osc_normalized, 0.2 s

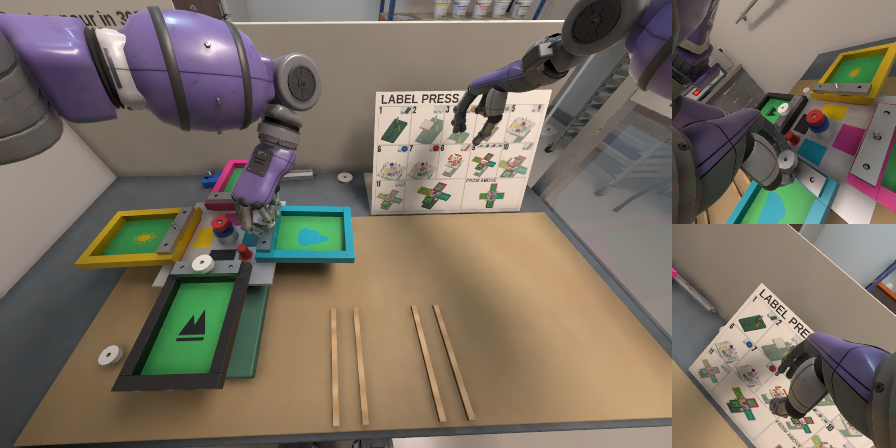R 617 -305 229, 0 0 -100, 97 25 0, 39, tips 15 20 124, 24 73 125, 6 74 125, -10 40 66. L 456 112 155, 0 0 -100, 85 -52 0, 23, tips 14 -28 124, 23 -67 125, 6 -65 124, -10 -43 56. Base. Head -3 50. Camera 176 -4 465, 65 -3 -76, -4 -100 0

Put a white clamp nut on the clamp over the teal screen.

[0.000, 0.000, 0.000, 0.000, 0.000, 0.000, 0.18, 0.000, 0.000, 0.000, 0.000, 0.000, 0.000, 0.000, 0.000, 0.000, 0.000, 0.000, 0.000, 0.000, 0.000, -0.003, -0.003, -0.001, 0.312, 0.48, -0.006, 0.037, 0.007, 0.009, -0.026, 0.005, -0.001, -0.019, 0.005, 0.000, 0.000, 0.000, 0.000, 0.000, 0.000, 0.000, 0.000]
